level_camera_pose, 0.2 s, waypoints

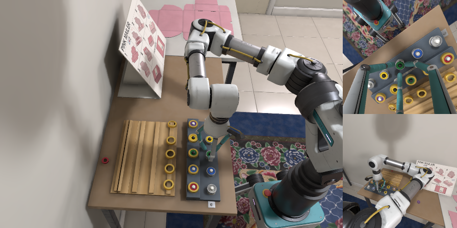R 157 859 504, 0 100 0, -92 0 -39, 32, tips 0 -23 200, 20 11 200, -19 11 199. Camera 907, 1 79 62, 100 -2 0
R539715376500600500408500461032t500500500i500500500m500500500

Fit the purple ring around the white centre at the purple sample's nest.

R539711401500600500404500473037t500498500i502502500m497502500
